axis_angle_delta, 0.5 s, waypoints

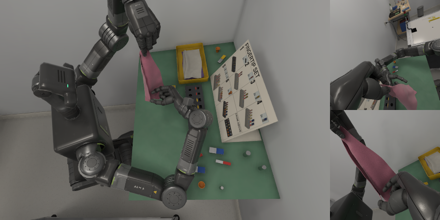R 378 -66 282, -87 46 -19, 47 88 1, 12, tips 15 28 125, 16 66 126, 6 44 74, -10 40 66, -21 39 60. L 405 -20 478, -13 -2 -99, -15 99 0, 0, tips 14 -38 125, 17 -52 126, 6 -45 63, -10 -43 56, -22 -42 51. Base. Camera 366 -441 846, 5 46 -89, 92 -38 -14

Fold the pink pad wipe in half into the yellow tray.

right position: -1.5 0.5 0.0; gripper: 1.2; thumb: 0.0 0.0 0.0; index: 0.0 0.0 0.0; middle: 0.0 0.0 0.0; ring: 0.0 0.0 0.0; little: 0.0 0.0 -0.1
left position: 0.0 0.0 0.0; gripper: 0.0; thumb: 0.3 -1.8 -0.7; index: 0.3 1.7 -0.7; middle: 0.0 0.0 0.0; ring: 0.0 0.0 0.0; little: 0.0 0.0 0.0
